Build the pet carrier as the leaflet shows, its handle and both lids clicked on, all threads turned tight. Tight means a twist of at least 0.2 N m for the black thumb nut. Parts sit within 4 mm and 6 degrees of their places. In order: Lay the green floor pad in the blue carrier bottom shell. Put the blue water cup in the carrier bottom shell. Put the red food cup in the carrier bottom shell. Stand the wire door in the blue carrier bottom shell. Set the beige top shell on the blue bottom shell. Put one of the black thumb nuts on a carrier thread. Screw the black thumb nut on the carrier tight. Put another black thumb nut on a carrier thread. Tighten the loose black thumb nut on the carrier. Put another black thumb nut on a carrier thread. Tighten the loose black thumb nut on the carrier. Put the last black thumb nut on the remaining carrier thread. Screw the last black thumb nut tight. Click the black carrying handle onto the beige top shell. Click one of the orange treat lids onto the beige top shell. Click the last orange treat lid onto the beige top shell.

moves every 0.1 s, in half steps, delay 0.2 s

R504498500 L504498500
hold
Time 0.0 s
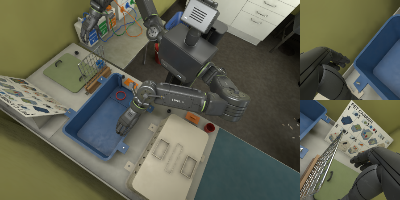C563 R439651416500600500432500427081t513490603i518589604m503590605r489590602l476588586e493616497 L492657300500600500568500573080t513510603i518411604m503410605r489410602l476412586e584607304

Ri501500500r500491501l500498501
Rm501500500r500464495l502480506
Ri502500500m502500500r502446473l505455497
Rr502456456l506448473 L502500502
Rl504466460
hold
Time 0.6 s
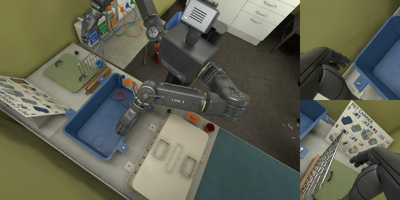C563 R440651416500600500432500427081t513490603i519589604m505590605r490543588l479555589e493616497 L492657300500600500568500573080t513510603i518411604m503410605r489410602l476412586e584607304

Rl500500487
Rr500500498l501500498
R502496502r500500498l500500498 L504496500
R502488502e498490500 L504488500e500492500
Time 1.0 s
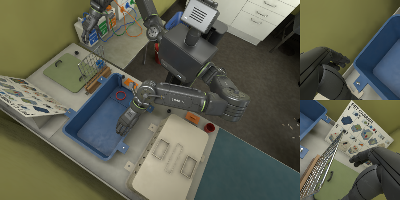C563 R440651416500600500432500427081t513489603i520589604m505590605r491533559l482532552e493616497 L492657300500600500568500573080t513510603i518411604m503410605r489410602l476412586e584607304

R502478500r500500498l500500499e498480500 L504478500e500480500
R504466500l500501499e498466498 L502466500e498468500
R504456500e498456498 L502456500e498458500
R504446500r500500499e498450498 L502446500e498450500
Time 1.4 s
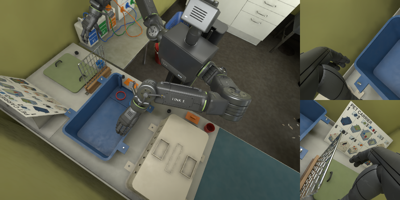C563 R439648416500600500432500427081t513489603i520589604m505590605r491533557l482532551e493613497 L492654300500600500568500573080t513510603i518411604m503410605r489410602l476412586e584604304

R504436500e498446498 L504436500e500446500
R504434500r500501499e498446498 L504436500e500444500
R504438502e498446498 L504440500e500446500
R502442502e498446498 L504444500e498446500
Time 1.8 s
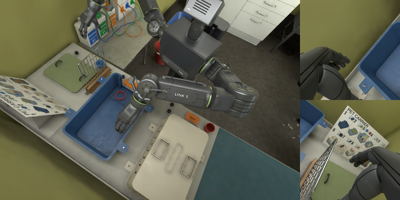C563 R440637416500600500432500427081t513489603i520589604m505590605r491534556l482533550e493604497 L492643300500600500568500573080t513510603i518411604m503410605r489410602l476412586e584596304

R502444500e498446498 L504444500e498446500
R502444500e498446498 L502444500e498446500
R504446500e498446498 L502446500e498448500
R504448500e498448500 L504448500e498448500
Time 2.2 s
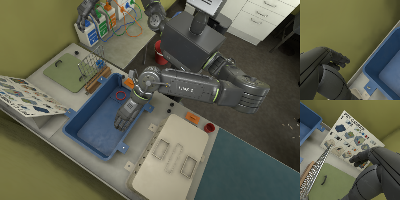C563 R439629416500600500432500427081t513489603i520589604m505590605r491534556l482533550e493595497 L492635300500600500568500573080t513510603i518411604m503410605r489410602l476412586e584587304

R504446500e498446500 L504446500e500448500
R504446500e498446500 L504446500e500448500
R504444502e498446498 L504444502e498448500
R502446502e498446500 L504446502e498448500
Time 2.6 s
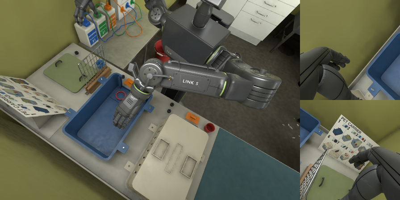C563 R439621416500600500432500427081t513489603i520589604m505590605r491534556l482533550e493587497 L492626300500600500568500573080t513510603i518411604m503410605r489410602l476412586e584578304

R502444502e498446498 L504444500e498446500
R504446500e498446498 L504446500e498448500
R504444500e498448498 L504446500e498448500
R504444500e498448498 L504446500e498450500
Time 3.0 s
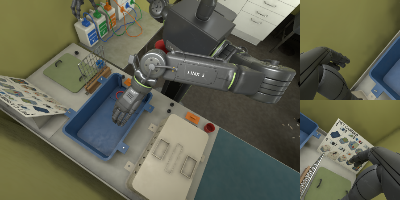C563 R439611416500600500432500427081t513489603i520589604m505590605r491534556l482533550e493578497 L492616300500600500568500573080t513510603i518411604m503410605r489410602l476412586e584569304

R504448500e498448498 L504448500e498450500
R504450500e498448500 L502450500e498450498
R504446500e498446500 L502446502e498448500
R504444500e498446500 L504446502e498448500
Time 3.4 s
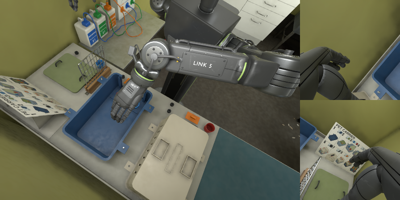C563 R439603416500600500432500427081t513489603i520589604m505590605r491534556l482533550e493569497 L492608300500600500568500573080t513510603i518411604m503410605r489410602l476412586e584560304

R504446502e498448498 L504446500e500448500
R504448502e498448500 L504448500e500448500
R504450502e498448500 L504450500e498448498
R504456500e498446500 L504456500e498448498
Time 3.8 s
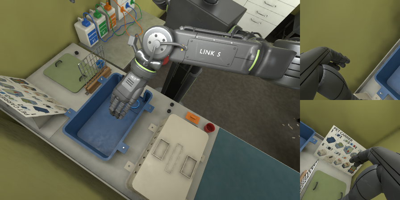C563 R439594416500600500432500427081t513489603i520589604m505590605r491534556l482533550e493560497 L492600300500600500568500573080t513510603i518411604m503410605r489410602l476412586e584551304

R504466500e498456500 L504466500e498460498
R504478500e498472498 L504478500e498474498
hold
hold
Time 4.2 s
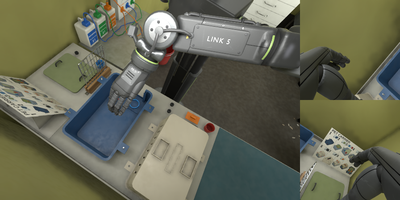C563 R439588416500600500432500427081t513489603i520589604m505590605r491534556l482533550e493553497 L492594300500600500568500573080t513510603i518411604m503410605r489410602l476412586e584544304

hold
hold
B498496507
B495490519
B491482534
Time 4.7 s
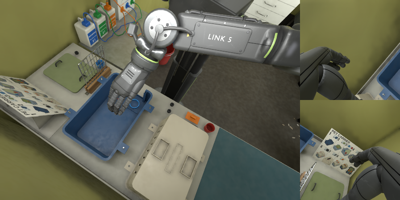C563 R439588414500600500433500426081t513489603i520589604m505590605r491534556l482533550e493552497 L494594299500600500567500574080t513510603i518411604m503410605r489410602l476412586e584544304

B488474547
B486467558
B485463566
R496500504 B483460572
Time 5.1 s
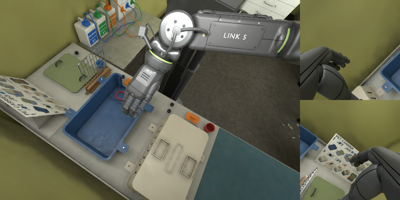C563 R436588407500600500442500418081t513489603i520589604m505590605r491534556l482533550e478552496 L504593299500600500558500582080t513510603i518411604m503410605r489410602l476412586e594544317

B483459575
B483459574
B484462569
B485466562
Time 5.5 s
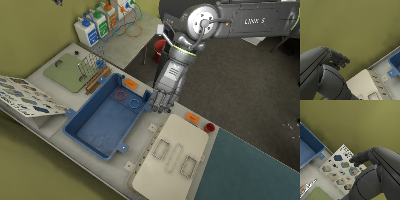C563 R432588394500600500461500408081t513489603i520589604m505590605r491534556l482533550e454552489 L522593303500600500538500592080t513510603i518411604m503410605r489410602l476412586e606544339

B488472552
B490478540
B493486526
B497494512
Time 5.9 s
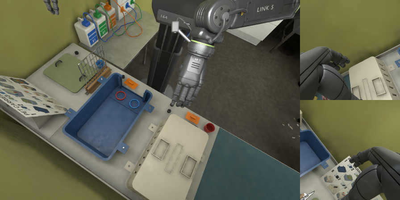C563 R431588384500600500476500403081t513489603i520589604m505590605r491534556l482533550e438552480 L534593309500600500523500597080t513510603i518411604m503410605r489410602l476412586e612544357

hold
hold
hold
hold
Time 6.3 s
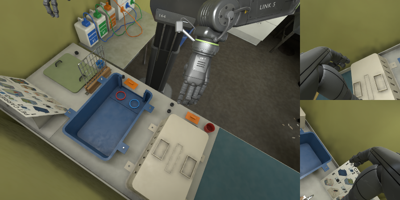C563 R431588382500600500479500402081t513489603i520589604m505590605r491534556l482533550e436552479 L536593309500600500521500598080t513510603i518411604m503410605r489410602l476412586e613544359

hold
R497514508502492500500t500505501i500492501m500495500 L500498504
R493532509504484500500t500510501i500487501m500489500
R483564513506468500500i500491501m500488500
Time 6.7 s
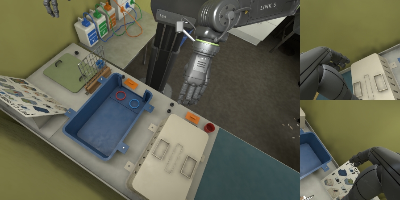C563 R431589383500600501481501402081t513492604i520584605m505587605r491534556l482533550e436553480 L536593309500600500521500598080t513510603i518411604m503410605r489410602l476412586e612544359

R473592518508454499500t500506500i500496500m500495500
R464618525512440501500t500505500i500498500m500495500
R456634529514432503500t500513501i500493500m500494500r500500499
R454642531514426505500t500503500i500499500m500498500r500499500
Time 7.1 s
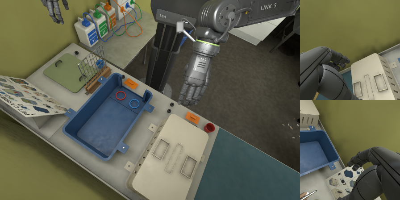C563 R427602385500600505502505400065t513500604i520577606m505578605r491534556l482533550e432561480 L536593309500600500521500598080t513510603i518411604m503410605r489410602l476412586e612544359

R456646531514424505500r500499500
R458646531515424507500m500501500
R458646531515426509500
R458646531513428511500r500501500
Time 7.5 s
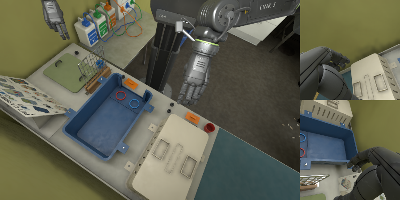C563 R418626390495599512543513411059t513504604i520576606m505576605r491533555l482533550e427570475 L536593309500600500521500598080t513510603i518411604m503410605r489410602l476412586e612544359

R460646531511432511500
R468648526507442512500
R476650524507454510500
R485652515505468508500
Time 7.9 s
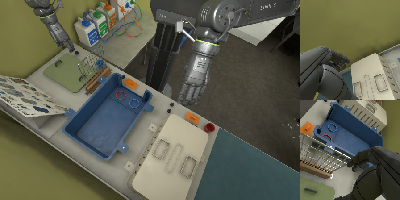C563 R411651395484598514573521435060t513503604i520576606m505576605r492534555l482533550e422578467 L536593309500600500521500598080t513510603i518411604m503410605r489410602l476412586e612544359

R491652511502480504500
R496654506500488504500
R496654506500492504500
R498646504500492504500
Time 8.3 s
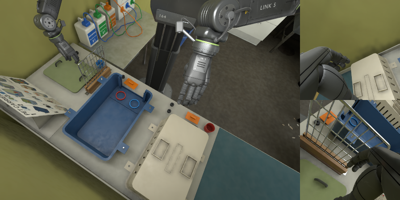C563 R408677396480597514581524447060t513503604i520576606m505576605r492534555l482533550e420588457 L536593309500600500521500598080t513510603i518411604m503410605r489410602l476412586e612544359

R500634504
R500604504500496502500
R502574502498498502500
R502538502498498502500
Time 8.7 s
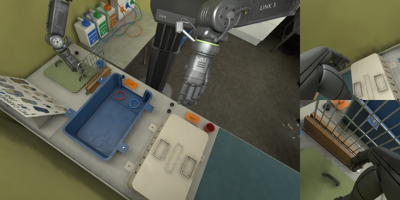C563 R407702397479597514583525450060t513503604i520576606m505576605r492534555l482533550e420601448 L536593309500600500521500598080t513510603i518411604m503410605r489410602l476412586e612544359

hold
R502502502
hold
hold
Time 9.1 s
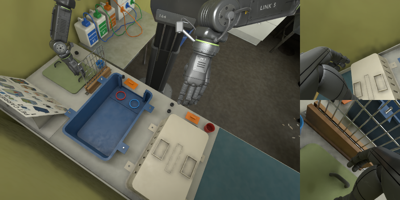C563 R407705397478597513583526451060t513503604i520576606m505576605r492534555l482533550e421605446 L536593309500600500521500598080t513510603i518411604m503410605r489410602l476412586e612544359

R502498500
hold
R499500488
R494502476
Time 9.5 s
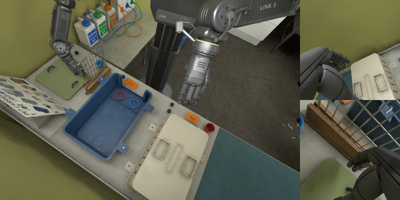C563 R407706397478597513583526451060t513503604i520576606m505576605r492534555l482533550e421605446 L536593309500600500521500598080t513510603i518411604m503410605r489410602l476412586e612544359

R487506455
R482510439
R483518433500502502500
R488524437
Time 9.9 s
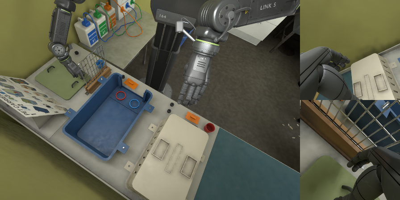C563 R405707391478597513583525451060t513503604i520576606m505575605r492534555l482533550e422609441 L536593309500600500521500598080t513510603i518411604m503410605r489410602l476412586e612544359

R497534454
R504546472
R507548487500500500500
R508546495
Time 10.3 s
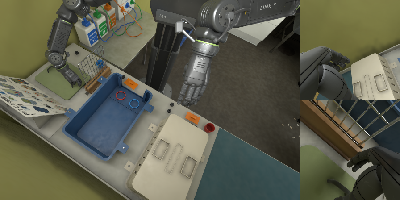C563 R403712382478597513583526450060t513503604i520576606m505575605r492534555l482533550e426617432 L536593309500600500521500598080t513510603i518411604m503410605r489410602l476412586e612544359

R506536500
R506526502500500502500
R504514502
R504506502
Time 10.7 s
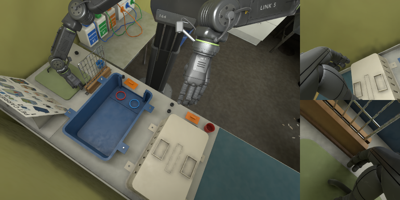C563 R404719381478597513583525450060t513503604i520576606m505575605r492534555l482533550e431624427 L536593309500600500521500598080t513510603i518411604m503410605r489410602l476412586e612544359

hold
hold
hold
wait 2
R504494502
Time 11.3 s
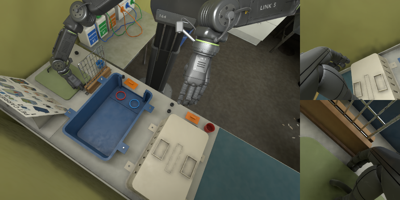C563 R404720381478597513583526450060t513503604i520576606m505575605r492534555l482533550e432625426 L536593309500600500521500598080t513510603i518411604m503410605r489410602l476412586e612544359

hold
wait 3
Rt500506500i500496500m500495500
Rt500511500i500491500m500489500
Rt500513500i500489500m500488500
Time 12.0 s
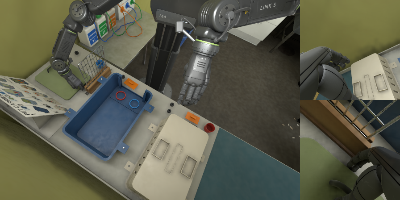C563 R404720381478597513583526450060t513503604i520576606m505575605r492534555l482533550e431624427 L536593309500600500521500598080t513510603i518411604m503410605r489410602l476412586e612544359

Rt500511500i500489500m500501500
Rt500501500i500500499m500499499
Rt500509499i500497499m500494498r500500499l501500499
Rt501517497i499492499m500489498r500500497l501500498
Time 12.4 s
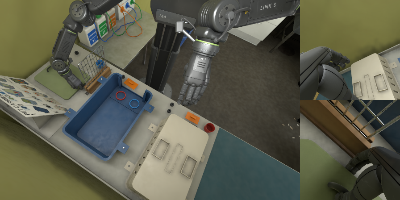C563 R404720381478597513583526450045t513512605i520569605m505569605r492534555l482533550e431624427 L536593309500600500521500598080t513510603i518411604m503410605r489410602l476412586e612544359

Rt501521496i499490499m500489498
Rt501521496i499488499m500488498l500500498
Rm500487498r500500498l500500498
Rt501519496r500500498
Rr500500498l501500498
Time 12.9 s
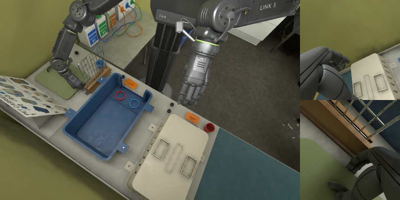C563 R405720381478597513583525450041t513514604i520568605m506568605r492534552l482533547e431624427 L536593309500600500521500598080t513510603i518411604m503410605r489410602l476412586e612544359

hold
Rm499487497r500500498l500500498
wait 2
R502492502r500501498l500501499
R502486502
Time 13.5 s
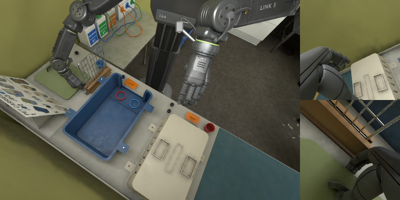C563 R405720381478597513583525450041t513515604i520568605m505568605r492534549l482533544e431624427 L536593309500600500521500598080t513510603i518411604m503410605r489410602l476412586e612544359

R502474502e483474509
R504460502e477464516
R504448504e471454522
R504440502
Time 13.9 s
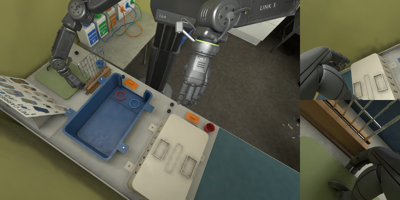C563 R405716381478597513583526450041t513515604i520568605m505568605r492534548l482534544e429621429 L536593309500600500521500598080t513510603i518411604m503410605r489410602l476412586e612544359

R502448502
R502458502
R502474502
R502486502
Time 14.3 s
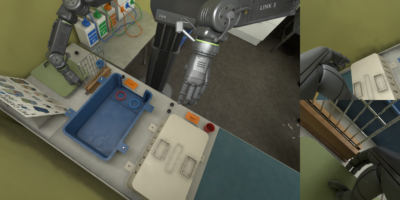C563 R405709381478597513583526450040t513515604i520568605m505568606r492534548l482534544e425614433 L536593309500600500521500598080t513510603i518411604m503410605r489410602l476412586e613544359

hold
hold
R502486502
R504472502498500502500
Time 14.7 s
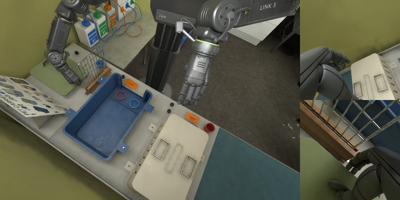C563 R405707381478597513583525450040t513515604i520568605m505568606r492534548l482534544e424613434 L536593309500600500521500598080t513510603i518411604m503410605r489410602l476412586e612544359

R504448502496500504500
R504424502494500504500
R502402504490500503500
R502384504488500503500
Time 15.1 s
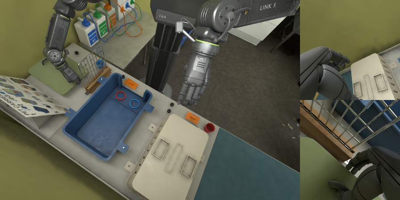C563 R405699381477597511583525450040t513515604i520568605m505568606r492534548l482534544e422608438 L536593309500600500521500598080t513510603i518411604m503410605r489410602l476412586e613544359

R502376504488500503500
R504372504488500503500
R506372502488498503500
R508372501488498503500
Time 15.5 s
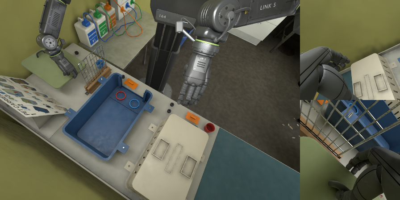C563 R405682381476597504582523448040t513515604i520568605m505568606r492534548l482534544e419596448 L536593309500600500521500598080t513510603i518411604m503410605r489410602l476412586e613544359

R514372499488494505500
R518374497488492505500t500517497i499487499r500501499l500501499
R524374492488488507500
R529378490488484507500
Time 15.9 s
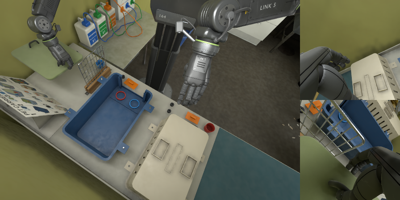C563 R406661380474597496583520448040t513515604i520568605m505568606r492535548l482535543e420587457 L536593309500600500521500598080t513510603i518411604m503410605r489410602l476412586e612544359

R539390485490478507500
R549406481493472509500
R564428474497464510500
R578450467499456512500
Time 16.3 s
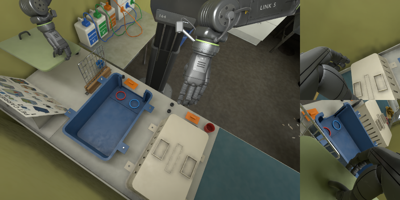C563 R413641377471595486589521459041t513515604i520568606m505568606r492535547l482535543e421582461 L536593309500600500521500598080t513510603i518411604m503410605r489410602l476412586e612544359

R591472460501448514500
R601486455503442516500
R605498453503440518500
R605506453503440518500e494540414
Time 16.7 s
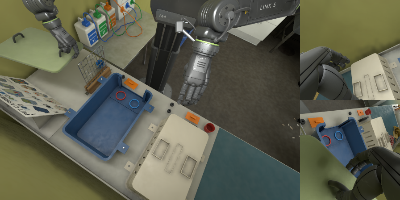C563 R427636370470593478595528487041t513515604i520568606m505567606r492535547l482535543e419586455 L536593309500600500521500598080t513510603i518411604m503410605r489410602l476412586e612544359

R605514453503440518500t499518496i499488498m500488497r499501500
R605520453503438516500e505526399
R603528455503440516500e511514395
R599534455505442516500e515506397
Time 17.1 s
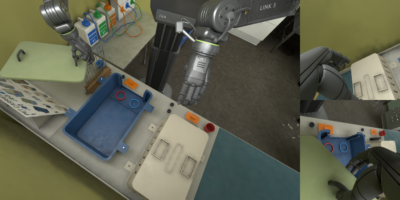C563 R442638362470591470592536516040t513515604i520568606m505567606r491536547l482535543e419592440 L536593309500600500521500598080t513510603i518411604m503410605r489410602l476412586e612544359

R595546457507444514500e521504396
R589558460509448511500e529498392
R584572462511450509500e535494393
R578582465513454509500e543486391
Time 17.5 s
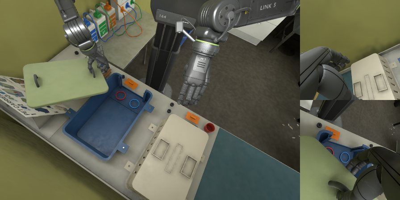C563 R460647353475590465577540550040t513515604i520568605m505568606r491536547l482535543e422593423 L536593309500600500521500598080t513510603i518411604m503410605r489410602l476412586e612543359

R572590469515458507500e551490392
R564594472514462505500e559492394
R554600474516466503500e565502399
R547604479518470501500e568522411
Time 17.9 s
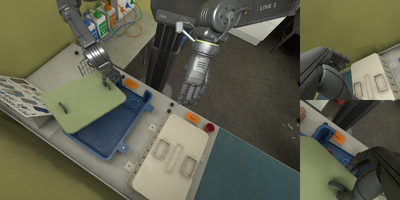C563 R472663347481593468561537570040t512515604i520568605m505568606r491536547l482535543e430592405 L536593309500600500521500598080t513510603i518411604m503410605r489410602l476412586e612543359

R537600483518476501500e567532425
R529590488516482499500e564536437
R519568491512488499500e553532452
R514548495
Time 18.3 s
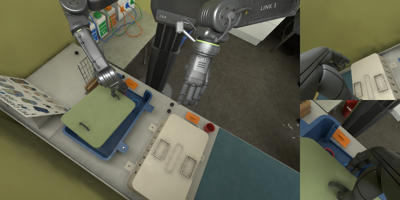C563 R477678345485596475551529581040t512515604i520568605m505568606r491536547l482535543e441596391 L536593309500600500521500598080t513510603i518411604m503410605r489410602l476412586e612543360

R508526499502496500500
hold
hold
hold
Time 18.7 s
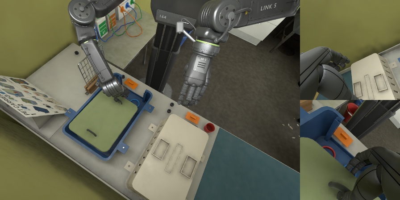C563 R479685344487597479549525584040t512515604i520568605m505568606r491536547l482535543e445599388 L536593309500600500521500598080t513510603i518411604m503410605r489410602l476412586e612544360

R502496502t502518497
hold
R502500502
R500508504500502500500
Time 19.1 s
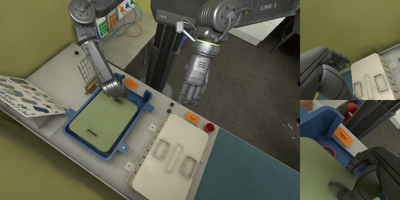C563 R479685344487597479549525584040t512515604i520568605m505568606r491536547l482535543e445599388 L536593309500600500521500598080t513510603i518411604m503410605r489410602l476412586e612544360

R498526506502502500500
R498546506502504498500
R498568504
R500584502
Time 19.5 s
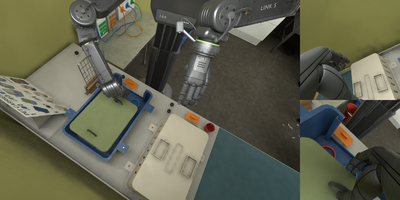C563 R478689344487597480550524583041t512515604i520568605m505568606r491536547l482535543e446602387 L536593309500600500521500598080t513510603i518411604m503410605r489410602l476412586e612544360

R500590500e543560487
R500590500e549560487
R500582500e549556489
R500570502e545552491
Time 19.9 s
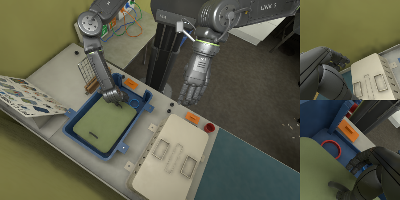C563 R478704344488597481551523583041t512515604i520568605m505568606r491536547l482535543e452612386 L536593309500600500521500598080t513510603i518411604m503410605r489410602l476412586e612543360

R500554502e538542493
R500536502e528532496
R500520502e518520497
hold
